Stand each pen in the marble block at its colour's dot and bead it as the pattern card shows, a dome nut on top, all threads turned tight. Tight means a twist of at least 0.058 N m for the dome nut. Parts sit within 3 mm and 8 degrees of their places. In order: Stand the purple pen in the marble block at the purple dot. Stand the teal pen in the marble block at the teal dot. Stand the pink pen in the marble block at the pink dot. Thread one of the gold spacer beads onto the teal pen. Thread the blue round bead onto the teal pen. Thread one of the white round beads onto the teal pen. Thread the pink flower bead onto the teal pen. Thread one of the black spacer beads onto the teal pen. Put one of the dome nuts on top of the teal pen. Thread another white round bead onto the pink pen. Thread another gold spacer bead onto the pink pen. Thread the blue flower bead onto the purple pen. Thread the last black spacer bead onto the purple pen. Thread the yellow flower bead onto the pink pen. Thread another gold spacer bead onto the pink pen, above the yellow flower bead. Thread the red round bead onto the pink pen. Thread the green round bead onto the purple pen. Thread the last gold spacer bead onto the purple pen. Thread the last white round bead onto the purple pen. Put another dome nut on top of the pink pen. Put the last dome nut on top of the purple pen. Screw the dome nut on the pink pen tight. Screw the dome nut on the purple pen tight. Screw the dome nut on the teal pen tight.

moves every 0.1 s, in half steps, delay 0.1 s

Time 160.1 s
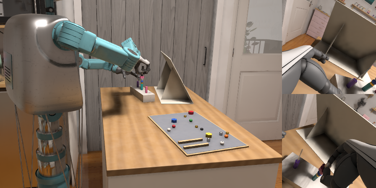C516 R504580651494599516594500534005t518532607i518559608m507545563e486543561 L487591690548537420418488445096t515512623i521394624m504394625e397559662

Rt500497500i500503500
Rt500494501i499507500m500499504
Rt499496500m500498507
Rm500498508
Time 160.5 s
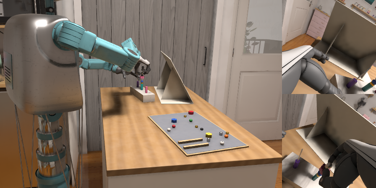C516 R504580651494599516594500534012t518527607i518565608m507543566e486543561 L487591690548537420418488445096t515512623i521394624m504394625e397559662

Rm500500506
R500484500m500501505e506486500
R500458500
R500438497
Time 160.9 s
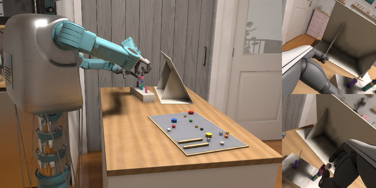C516 R504576651494599516594500534014t517526607i517567608m507543573e487541562 L487591690548537420418488445096t515512623i521394624m504394625e398559662

R500428497
R504440486501492501500
R508466466501480501500
R513488446500470500500
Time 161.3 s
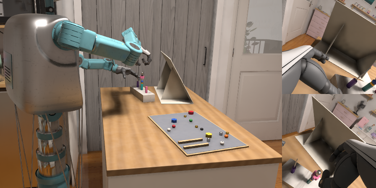C516 R505564647493598516592500540014t517526607i517567608m507544574e491537558 L487591690548537420418488445096t515512623i521394624m504394625e398559662

R517496434500464500500
R517502432499462501500e541510413
R517504432499460501500
R519512425499462501500
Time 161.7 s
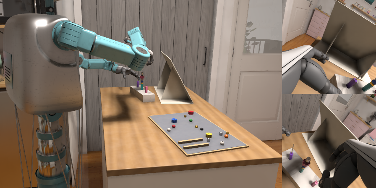C516 R509564633489598513577500564014t517526607i517567608m507544574e500540541 L487591690548537420418488445096t515512623i521394624m504394625e398559662

R522520414500466500500
R523526405500468500500
R523532399499468501500
R525534398500468503500
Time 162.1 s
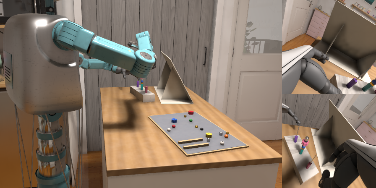C516 R513569613486599510559500581014t517526607i517567608m507544574e503543518 L487591690548537420418488445096t515512623i521394624m504394625e398559662

R526536397500466503500
R525538395499466501500
R523538397500468500500
R525536398500468500500
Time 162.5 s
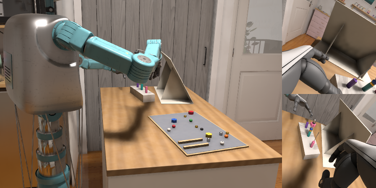C516 R519577591484598507538500593014t517526607i517567608m507544574e501543496 L487591690548537420418488445096t515512623i521394624m504394625e398559662

R525536398499466501500
R526536397499466501500
R525536395500466500500
R523536397500466500500
